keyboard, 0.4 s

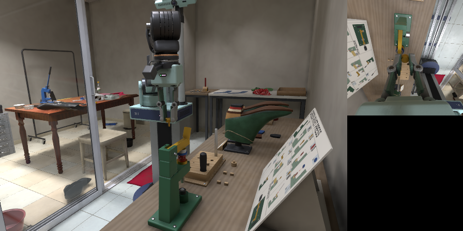R -17 132 592, 0 100 1, -93 0 36, 17. Base. Camera 420, -1 22 98, 100 3 0

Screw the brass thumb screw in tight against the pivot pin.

> a6 f29 s17 q4 x17
